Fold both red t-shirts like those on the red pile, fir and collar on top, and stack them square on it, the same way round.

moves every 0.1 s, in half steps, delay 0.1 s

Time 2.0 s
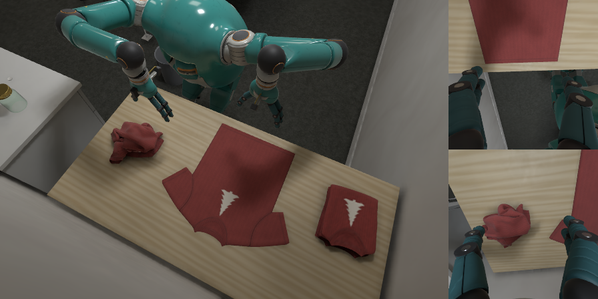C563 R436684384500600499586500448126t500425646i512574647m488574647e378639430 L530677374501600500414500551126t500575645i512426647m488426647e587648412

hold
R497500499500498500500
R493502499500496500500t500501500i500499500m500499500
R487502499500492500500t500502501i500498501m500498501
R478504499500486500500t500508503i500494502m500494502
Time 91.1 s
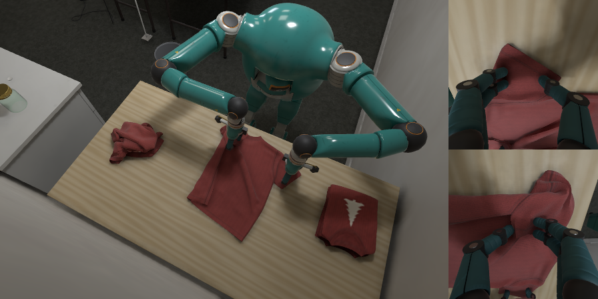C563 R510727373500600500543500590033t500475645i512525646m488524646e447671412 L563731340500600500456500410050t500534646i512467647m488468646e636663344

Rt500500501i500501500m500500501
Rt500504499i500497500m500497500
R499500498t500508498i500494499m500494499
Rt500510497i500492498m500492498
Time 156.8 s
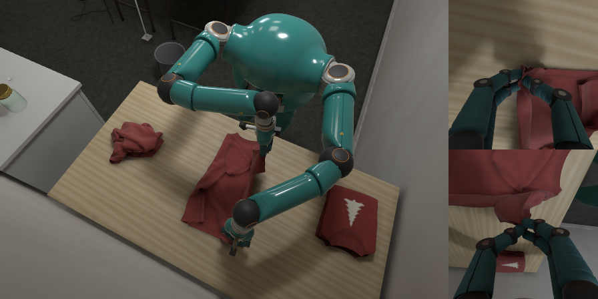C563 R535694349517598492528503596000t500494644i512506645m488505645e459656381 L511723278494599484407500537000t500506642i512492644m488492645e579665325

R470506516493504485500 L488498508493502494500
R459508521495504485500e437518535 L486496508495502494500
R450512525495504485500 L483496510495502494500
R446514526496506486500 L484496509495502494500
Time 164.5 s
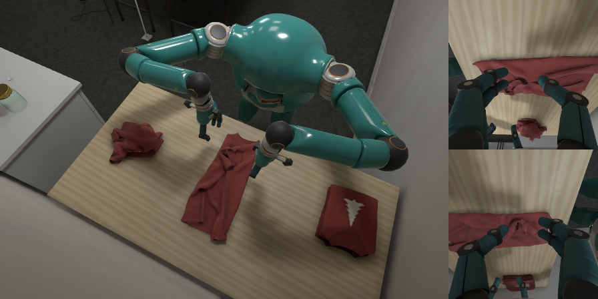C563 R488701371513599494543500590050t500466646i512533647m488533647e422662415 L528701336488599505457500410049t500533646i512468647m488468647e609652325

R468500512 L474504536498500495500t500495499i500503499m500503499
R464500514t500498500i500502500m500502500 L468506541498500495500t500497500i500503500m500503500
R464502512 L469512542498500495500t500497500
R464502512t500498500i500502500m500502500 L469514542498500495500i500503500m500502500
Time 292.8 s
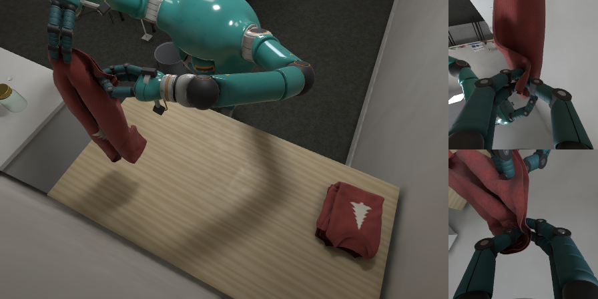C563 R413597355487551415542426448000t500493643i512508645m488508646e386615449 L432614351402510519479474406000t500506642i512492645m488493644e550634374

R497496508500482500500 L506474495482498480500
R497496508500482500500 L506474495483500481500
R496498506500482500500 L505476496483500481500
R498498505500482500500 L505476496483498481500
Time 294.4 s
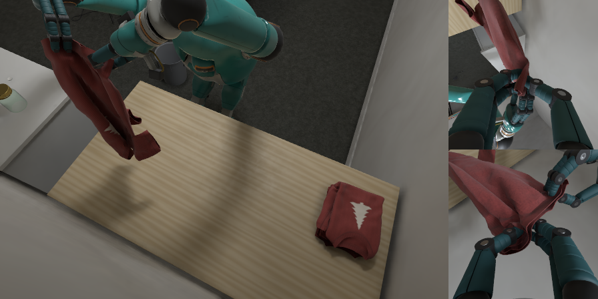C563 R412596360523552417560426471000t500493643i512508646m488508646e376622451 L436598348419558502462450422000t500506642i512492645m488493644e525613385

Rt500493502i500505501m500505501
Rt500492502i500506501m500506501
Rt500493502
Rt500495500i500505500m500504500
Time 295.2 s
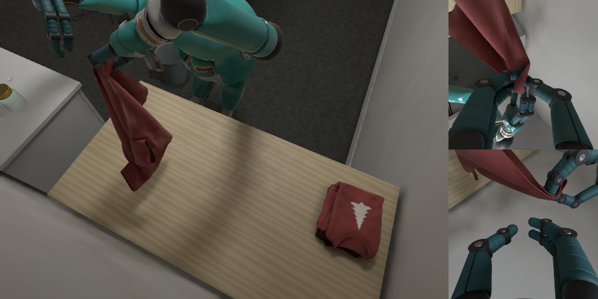C563 R412596360524552418560426471017t500482645i512517646m488516647e376623451 L436598348419558502462450422000t500506642i512492645m488493644e525613385

hold
hold
Ri500501500
Li500506498
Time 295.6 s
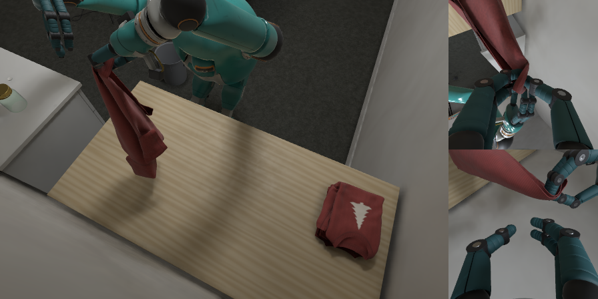C563 R412596360524552418560426471023t500479645i512520647m488520647e376623451 L436598348419558502462450422000t500506642i512492645m488493644e525613385

hold
hold
Lt500494498
hold
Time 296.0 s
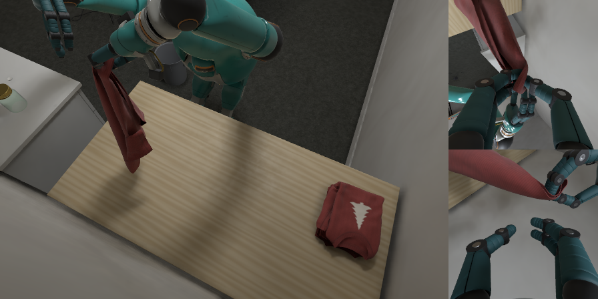C563 R412596360524552418560426471024t500479645i512520647m488520647e376623451 L436598348419558502462450422000t500506642i512493645m488493644e525613385

R499500503t500499500
R498496505 L502498499t500493497m500506498
R494492511t500498500i500501500m500501500 L504496500497498497500
R488486523 L507494501491494495500
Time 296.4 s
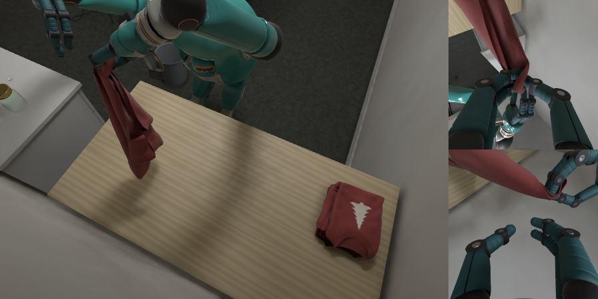C563 R412595361524552418560426471024t500479645i512520647m488520647e376622451 L436598348419558502462450422000t500505643i512492645m488493645e525613385

R482482534t500497500i500503500m500503500 L511490500489492494500i500507498
R476476544t500498500 L514488498486492493500e508494508
R473474547t500497500i500504500m500504500 L517486499483490492500i500507497e509494505
R476478544 L516488497481488491500m500507498e510494507
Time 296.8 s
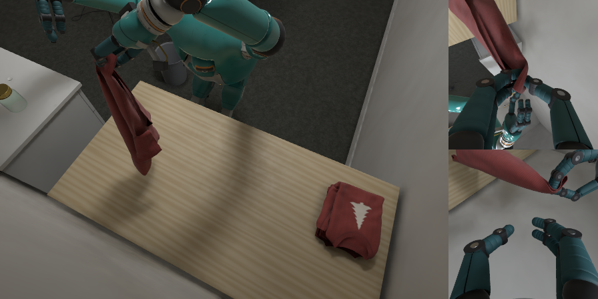C563 R407591369523551418560426471030t500476645i512523647m488523647e374621455 L439596348422562492464444425000t500505643i512493646m488493645e526611387

R481484537499498503500 L514490498481488491500e508492508
R486492524493492510500 L511494500486490493500e505496502
R489500516488484516500 L509494500491494495500t500492496i500507497e503498501
R490504511487480519500 L506496499494496496500e501498502
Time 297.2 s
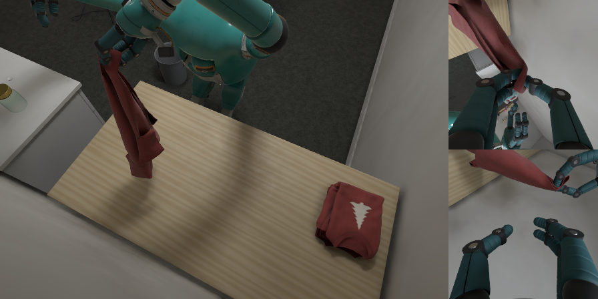C563 R403588376525550417565428476034t500474645i512525647m488525647e371621459 L442594347427564478466438429000t500506643i512493645m488494645e528610388

R491504510487478521500 L504496500494496496500
R492504512486478522500e481514515 L505496502495494498500
R492504512485480520500 L506496499497494497500e499504498
R491506510487480519500 L506496499497496497500
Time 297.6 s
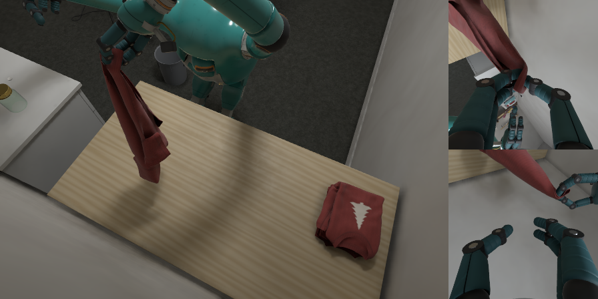C563 R402589378530545416578438495034t500474645i512525647m488525647e366625462 L443593347429565472468436431000t500506643i512493645m488494645e529609388

R491508509485478520500 L504498500495496498500
R491510510485480520500 L506498499494496496500e502502499
R493510510486480522500 L506496499494496496500
R493512510487480521500 L503496501495496498500
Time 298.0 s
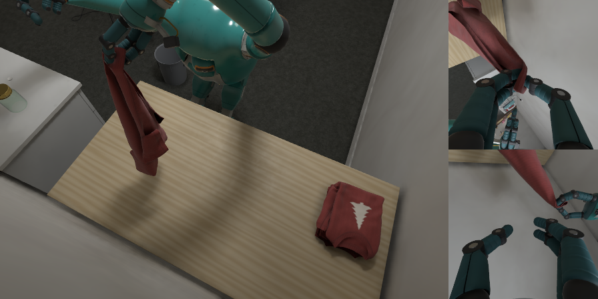C563 R400590380537540416586451514034t500474645i512525647m488525647e362629465 L445592347432566468468434432000t500506643i512493645m488494645e529610388

R494516507487478521500 L504498500495494498500e499502498
R494516507485478520500 L504498500495494498500
R494516507485480520500 L504498500497496497500e497502497
R492520508487480519500 L505496502494496496500e495502498
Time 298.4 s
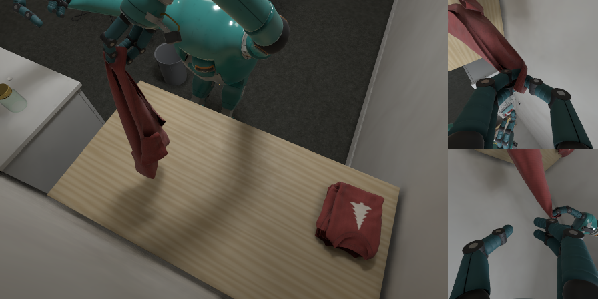C563 R399594382544538418589468533034t500474645i512525647m488525647e359634466 L446592347434566463470432434000t500506643i512493645m488494645e529610388

R494522507487480521500 L503498501494496496500
R495526504486480522500 L503498501495494498500
R495526504485480520500 L504496500495494498500e498502496
R495530504487478519500 L504498500495496498500
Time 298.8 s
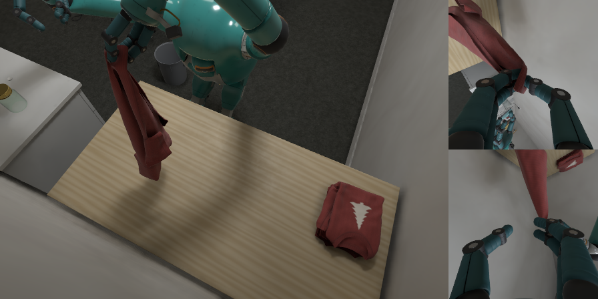C563 R398599384551537422586489550034t500474645i512525647m488525647e355641467 L447591347438565457470429436000t500506643i512493645m488494645e528610387

R495532504487478521500 L502500499497496497500
R495536504486480522500 L504500498496494495500
R497536503485480520500e488526512 L503498503494496496500
R497540503487480519500 L502498504495496498500
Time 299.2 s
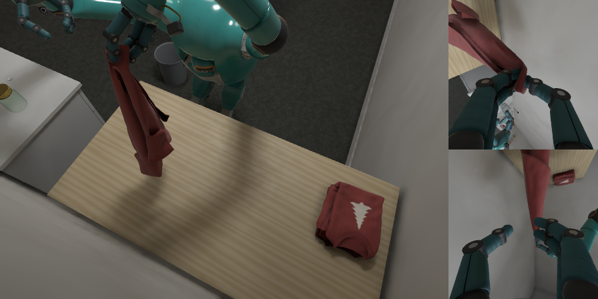C563 R397606384556537426578506562034t500474645i512525647m488525647e353645468 L447591347441565453471428437000t500506643i512493645m488494645e528610388

R497544503485480520500 L503498501495496498500
R496546502485478520500 L500498500495496498500e495502498
R496550502487478521500 L500498500495494498500
R498554501487480521500 L500500500494494496500e492504497
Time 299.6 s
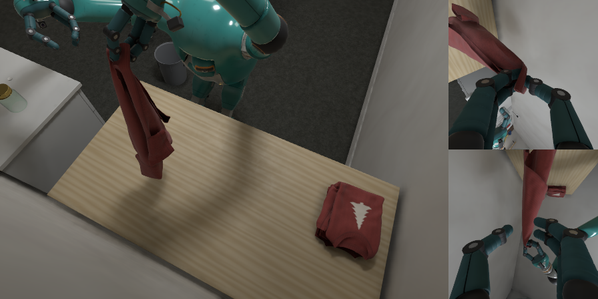C563 R396616385562538431565525572034t500474645i512525647m488525647e351652470 L448591347443564449471426439000t500506643i512493645m488494645e528610388

R498556501485480520500 L503500501494496496500
R498558501485480520500 L500500500495496498500
R500558500487482519500 L500500500497496497500
R500550500489484516500e494522507 L501500502497496497500
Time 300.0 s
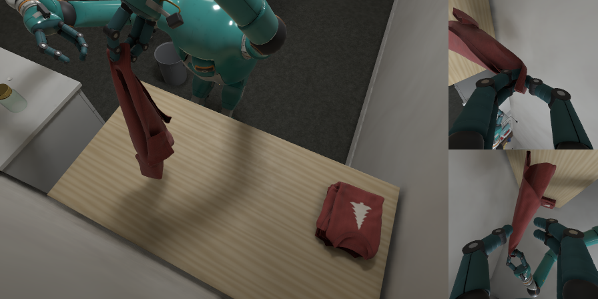C563 R396628385566541436549541577034t500474645i512525647m488525647e349659471 L448591347447563444472424441000t500506643i512493645m488494645e527610387

R499540498492488512500
R500528500495492509500 L498500501497498499500
R500516500498494505500
R500508500
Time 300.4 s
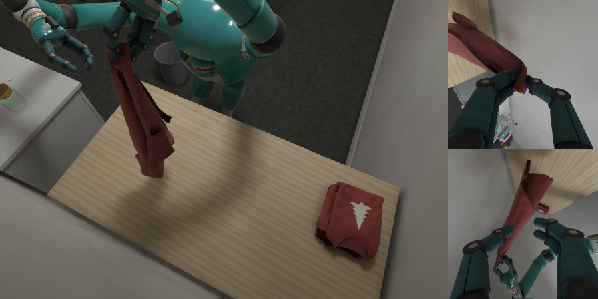C563 R396636385567543440538549578034t500474645i512525647m488525647e348664472 L448591347449563442472424442000t500506643i512493645m488494645e526610388

R500502500
hold
hold
hold
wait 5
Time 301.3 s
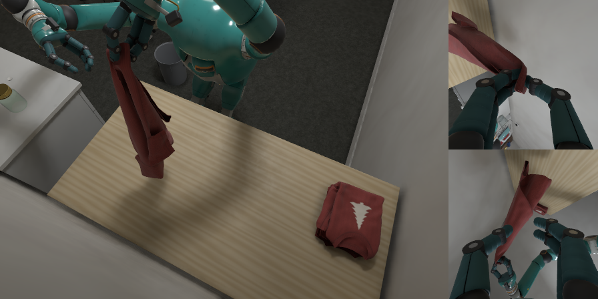C563 R396637385567543440538550578034t500474645i512525647m488525647e348664472 L448591347449563442472423442000t500506643i512493645m488494645e526610388

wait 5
L500500500500498500500
R502502499 L500500500501498502500
R504502498499502498500 L500500500503496503500
R505502498499504498500 L502500499506494504500
R505502498498504496500 L500500500507490506500
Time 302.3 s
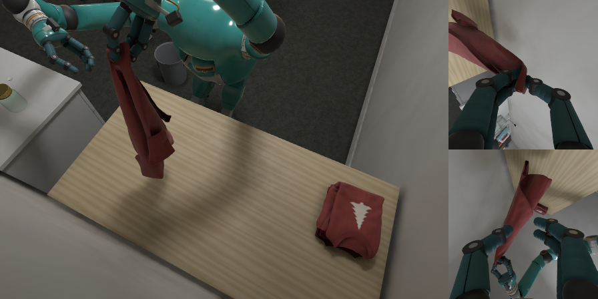C563 R397637385567543439539549578034t500474645i512525647m488525647e348665473 L448591347449563442475424440000t500506643i512493645m488494645e526610388

R508504499498504496500 L500500500509488509500
R510506498498506496500 L499502498511486510500
R512506497498508495500 L501502497514484511500
R512506497498508495500 L499502498514480511500
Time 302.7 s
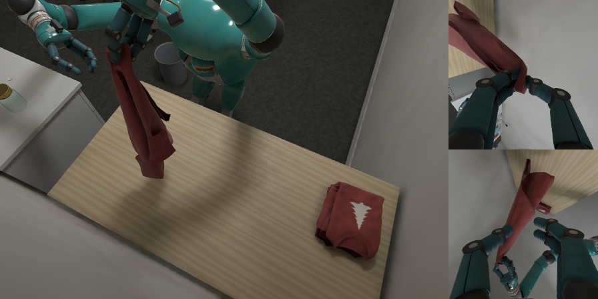C563 R398638385566541437542549576034t500474645i512525647m488525647e347666474 L448591347450564441484427434000t500506643i512493645m488494645e526610388

R511508495498508495500 L499500498514480511500
R513508494497508493500 L499500498515480513500
R513508494497506493500 L499502498515480513500
R514508496498508495500 L499502498515480513500
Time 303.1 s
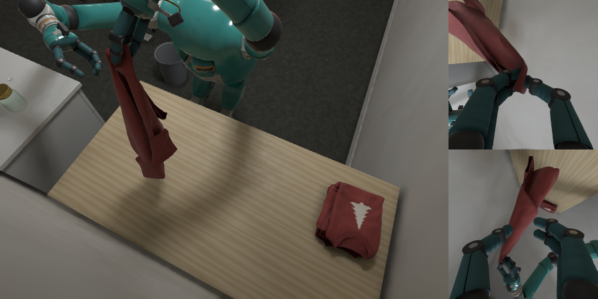C563 R401639383564536432549549572034t500474645i512525647m488525647e346668477 L448591346453565441502434425000t500506643i512493645m488494645e524609389

R515508495498508495500 L499502498515480513500
R515508495498508495500 L501502497515480513500
R513508494497508493500 L501502497515480513500
R513508494497508493500e498498514 L499502498515480513500
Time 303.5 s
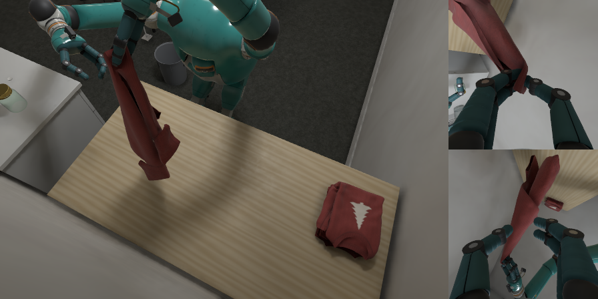C563 R404641382561532428555548568034t500474645i512525647m488525647e346669479 L448592346455567441520443420000t500506643i512493645m488494645e522609390

R514508496498506495500 L499502498515480513500
R514506496498508495500 L499502498515480513500
R514508496497508493500 L500502496515480513500
R514506496497508493500 L500502496515480513500
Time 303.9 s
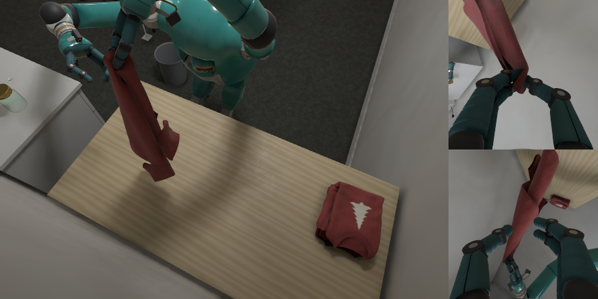C563 R407643381558527423562546564034t500474645i512525647m488525647e346668481 L448592345457569442538456419000t500506643i512493645m488494645e521608390

R513506494498508495500 L499500498515480513500
R513506494498508495500 L499500498515480513500
R515508495498508495500 L499502498515480513500
R515508495498508495500 L501502497515480513500
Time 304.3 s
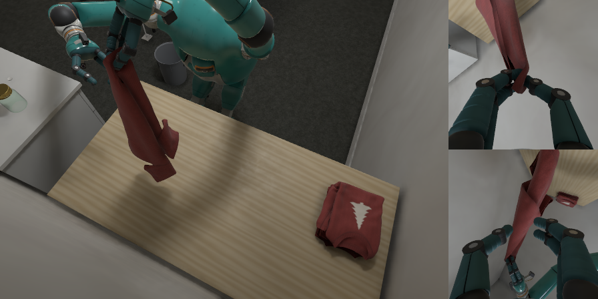C563 R410644380555523419568545559034t500474645i512525647m488525647e345668483 L448593345458571443554469422000t500506643i512493645m488494645e519608391

R514508496497508493500 L501502497515480513500
R513508494497508493500 L499502498515480515500
R513508494498508495500t500499500 L499502498515480515500
R514508496498506495500 L499502498515480513500
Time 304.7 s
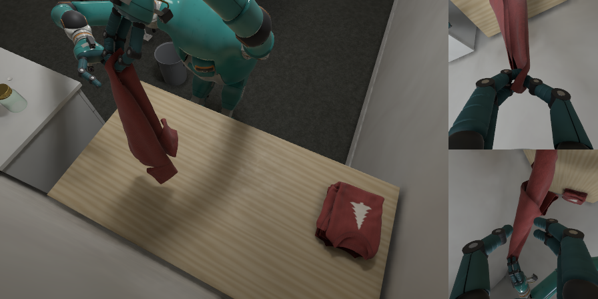C563 R413646379550518415574542553034t500474645i512525647m488525647e345668483 L448593344459573445570487430000t500506643i512493645m488494645e517608392

R515508495498506495500 L499500498516480512500
R514508496498508495500 L499500498515480513500
R515506495497508493500e500506491 L501502497515480513500
R515508493497508493500 L501502497515480513500
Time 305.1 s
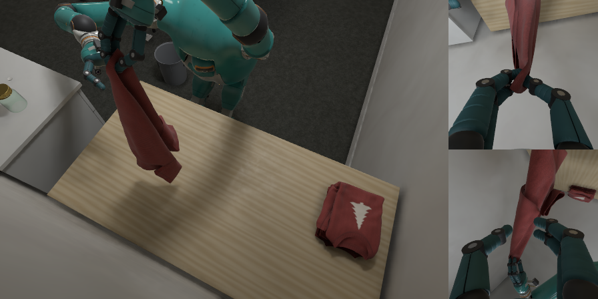C563 R416647378547514413578540548035t500473645i512525647m488525647e345669481 L448594344460575447579500439000t500506643i512493645m488494645e515607393

R515506493498508495500 L499502498515480513500
R514508496498508495500 L499500498515482513500
R514508496497508493500 L501502497515480513500
R514508496498508495500 L501502497515480513500
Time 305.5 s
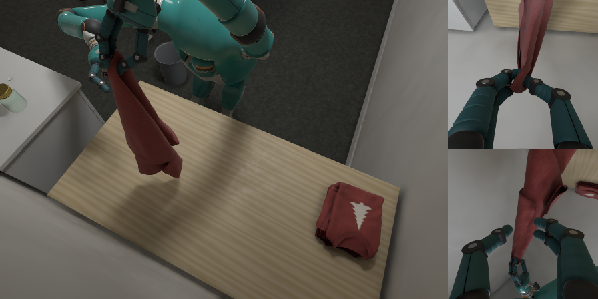C563 R419649376542510410582537543035t500473645i512525647m488525647e346672477 L448594343459576450587515453000t500506643i512493645m488494645e514607393

R513506494498508495500 L500502496515480513500
R515508493498508495500 L500502496515480513500
R515508495497508493500 L499502498515480513500
R515508495497508493500 L499500498515480513500
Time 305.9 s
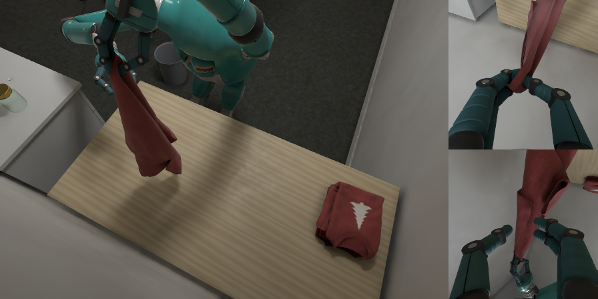C563 R422650375537507407586534537035t500473645i512525647m488525647e348678472 L448595342459577452591529469000t500506643i512493645m488494645e513607394

R515508495498508495500 L501500497515480513500
R513508494498508495500 L501502497515480513500
R515506495498508495500i500501500m500501500 L501502497515480513500
R514506496498506495500 L501502497515482513500
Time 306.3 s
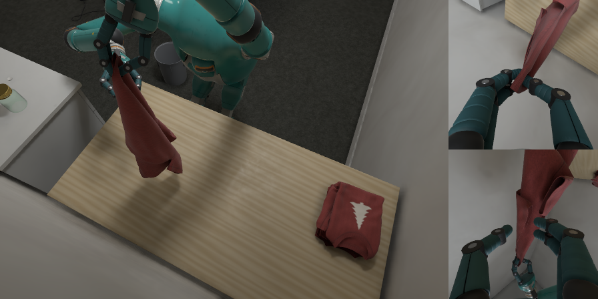C563 R425652374532503405590530531035t500473645i512525647m488525647e351684465 L448595342458578454590541487000t500506643i512493645m488494645e512607394

R513506494498506495500 L499500498514484511500
R511506495498506495500 L499502498511486510500
R510504498498506496500 L500502500510486509500
R508504499498504496500 L502500499508488508500
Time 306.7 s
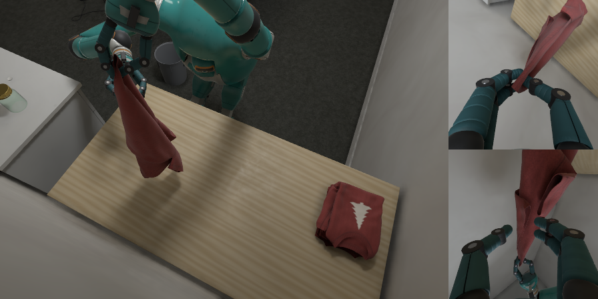C563 R428653373527500404593527526036t500473645i512526647m488526647e354689460 L448595341457579457587549503000t500506643i512493645m488494645e511607394

R505502498 L500500500507492506500
R504502498499502498500 L500500500503496503500
R502502499 L499500498503498501500
hold
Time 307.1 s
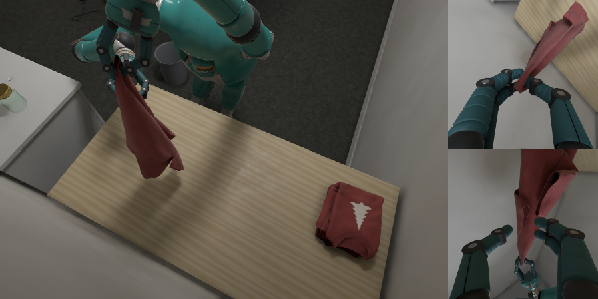C563 R429653373525498403594525523036t500473645i512526647m488526647e356691457 L448596341456579458584553511000t500506643i512493645m488494645e511608394

hold
L501500502
hold
hold
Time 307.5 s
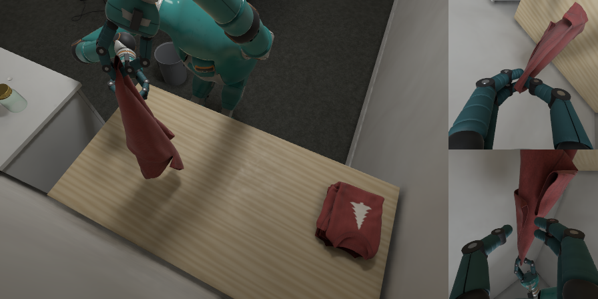C563 R429654373524498403594525523036t500473645i512526647m488526647e356691457 L448596341456579458584553511000t500506643i512493645m488494645e510607394

hold
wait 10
R503500497500502500500
R505500491498502501500m500499500
R511502484496504500500
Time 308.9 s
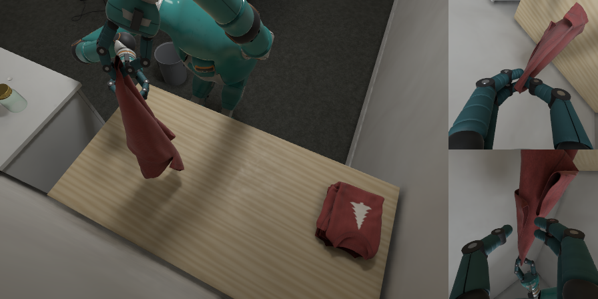C563 R429654372524498403594525523036t500473645i512526647m488526647e356691457 L448596341456579458584553511000t500506643i512493645m488494645e511607394

R514502478495506498500i500499500
R517502470493508499500t500501500
R517502464491510500500t500501500
R518504461490510498500t500504499i500497499m500497499
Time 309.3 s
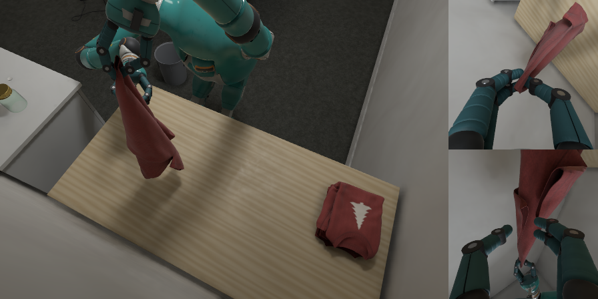C563 R432654368520494402595526518035t500473645i512525647m488525647e361695451 L448596341456579458584553511000t500506643i512493645m488494645e511607394

R517502460492512497500t500502500i500498500m500498500
R514500459492510497500t500503499i500497499m500497499
R513500459493508499500t500499500i500501500m500501500
R508500459i500500501m500501500
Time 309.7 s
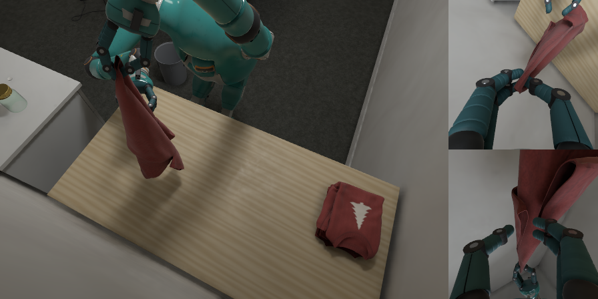C563 R436654358511487401597525507029t500476645i512523646m488523646e372700441 L448596341456579458584553511000t500506643i512493645m488494645e511607394

R506496460t500499501i500501501
R502494466
R501494473
R501496482
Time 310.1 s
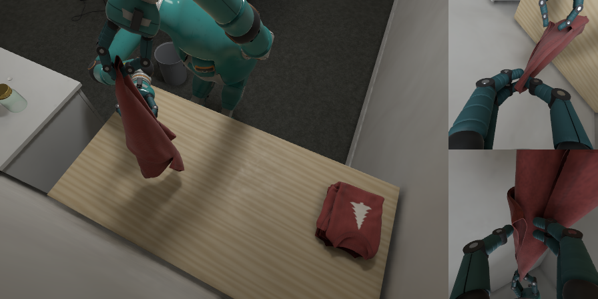C563 R437653350510486402597525506031t500475645i512524647m488524646e374699438 L448596341456579458584553511000t500506643i512493645m488494645e511607394

R501498488
hold
hold
hold
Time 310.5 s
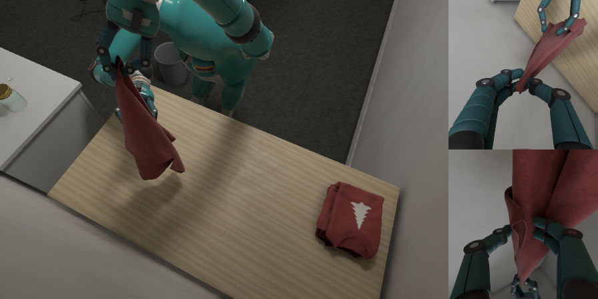C563 R437653347510486401597525506031t500475646i512524647m488524646e375698437 L448596341456579458584553511000t500506643i512493645m488494645e511607394

hold
hold
hold
hold
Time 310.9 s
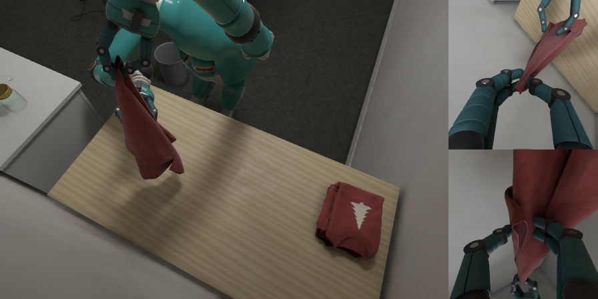C563 R437653347510486402597525506031t500475646i512524647m488524646e375698437 L448596341456579458584553511000t500506643i512493645m488494645e511607394

hold
hold
hold
hold
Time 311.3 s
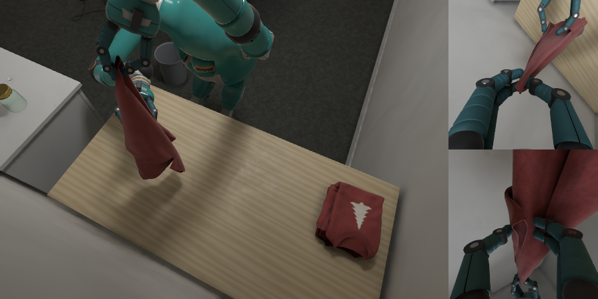C563 R437653347510486402597525506031t500475646i512524647m488524646e375698437 L448596341456579458584553511000t500506643i512493645m488494645e511607394

hold
hold
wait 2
R499500498t500502500i500498500m500499501
R497498497t500503499i500497499m500499500
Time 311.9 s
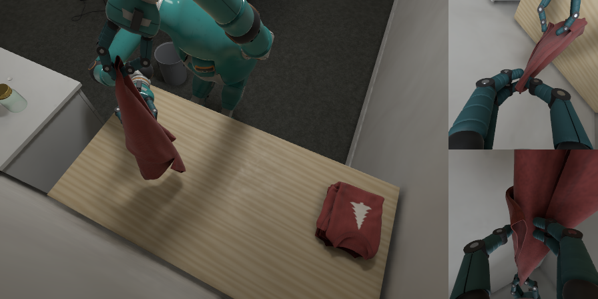C563 R437653347510486402597525506031t500475646i512524647m488524646e375698437 L448596341456579458584553511000t500506643i512493645m488494645e511607394

R497498497t500508498i500493498m500495499
R497498497t500513496i500490497m500491497
Rt500512496i500491497m500490497
R497500497t500509497i500493498m500492498
